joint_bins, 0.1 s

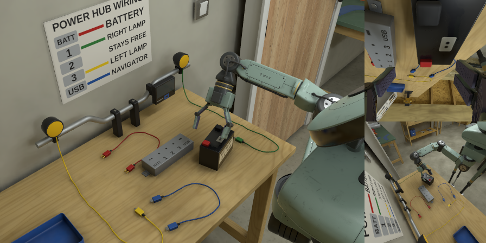R joints 80 109 -85 89 -32 97 90, 639 -146 980, -16 61 -78, -97 -25 0, 98. Torso joints 589. Camera 19 647 1823, 54 -57 -62, -72 -69 0

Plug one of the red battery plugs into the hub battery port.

116 128 126 123 127 125 131 208 128
